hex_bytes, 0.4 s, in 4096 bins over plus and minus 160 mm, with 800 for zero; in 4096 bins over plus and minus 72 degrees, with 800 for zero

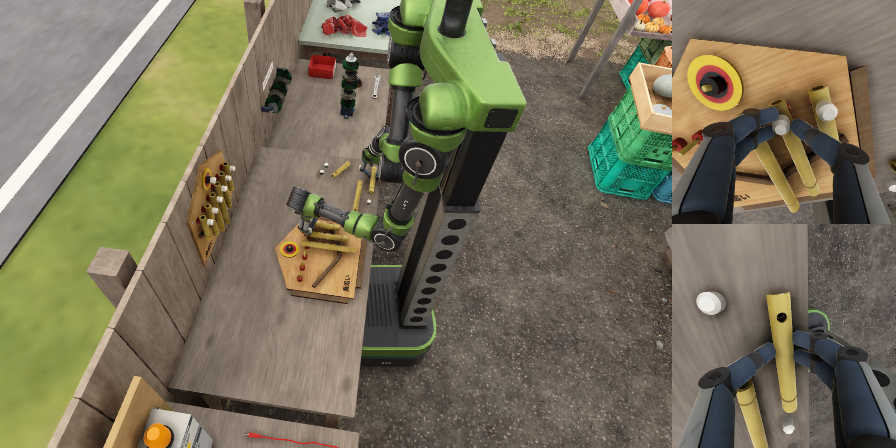R 224 1404 1369, 15 99 -2, 98 -15 -14, 16, tips 0 -17 144, 12 17 146, -12 17 146. L -51 1360 1025, -3 100 -5, 56 6 83, 14, tips 0 16 144, 12 -14 146, -12 -17 146. Base. Camera 2225, 3 79 61, 100 -4 0

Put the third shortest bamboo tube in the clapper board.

88E7826697CA7FF801FDE8008008008007E87F88007F37FA7F97DF7247A47F8801E788007F881A80081D80A8008357FE800800800
